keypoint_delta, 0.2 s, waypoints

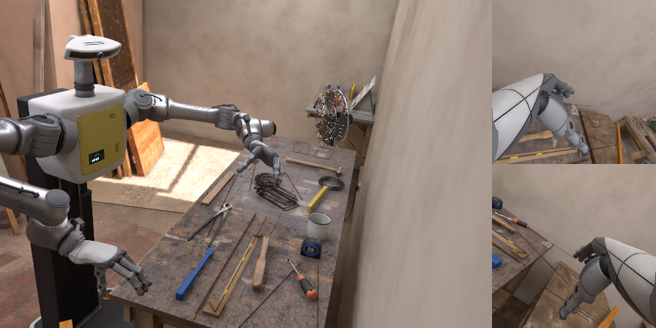R -230 691 764, 41 91 -11, 88 -42 -21, 104, tips 9 -10 133, 25 112 135, 7 113 135, -11 113 131. L 92 541 1154, -30 36 -88, -95 -10 29, 104, tips 9 10 133, 25 -112 135, 6 -113 135, -11 -113 131. Base. Camera 865, 4 41 91, 100 -9 0

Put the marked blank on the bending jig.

R499500499501500501501500501i500500500m500500500r500500500 L474583417504591572503598569m500500500 B500500500
